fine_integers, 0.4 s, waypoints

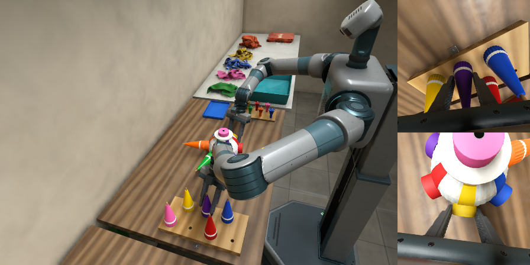R 518 -82 67, 10 24 -97, 92 -39 0, 55. L 517 406 67, 14 40 -91, -94 35 0, 45. Base. Camera 285 1012 930, 31 -75 -59, -94 -34 -5
51752,-8187,6690,-24824,-16495,-3232,5538,51706,40565,6736,-15806,22688,3534,4550,0,0,0

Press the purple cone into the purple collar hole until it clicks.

51497,-7894,6700,-25251,-15918,-3272,4922,51744,40571,8639,-15803,22680,3522,4254,-1,-1,1
